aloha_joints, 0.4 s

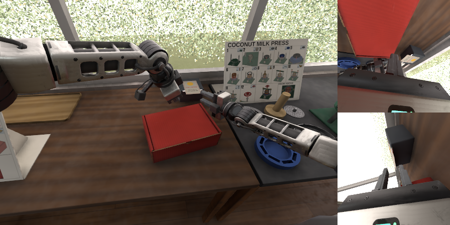R joints 23 54 -42 80 -143 -9 -70, 596 -327 88, 93 33 -16, -15 -6 -99, 30. L joints 97 -5 -106 66 -86 50 -14, 518 -164 176, 27 -39 -88, 96 11 25, 0. Torso joints 373. Base. Head -16 44. Camera 119 -23 510, 69 -20 -69, -28 -96 0
[1.687, -0.092, -1.844, 1.159, -1.500, 0.880, -0.236, 0.00, 0.398, 0.934, -0.741, 1.404, -2.498, -0.156, -1.218, 0.27, 0.373, 0.000, 0.000, 0.000, -0.284, 0.765]

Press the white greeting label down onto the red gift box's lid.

[1.688, -0.092, -1.844, 1.160, -1.500, 0.880, -0.234, 0.00, 0.531, 0.883, -0.870, 1.271, -2.519, -0.200, -1.168, 0.24, 0.373, 0.000, 0.000, 0.000, -0.284, 0.765]
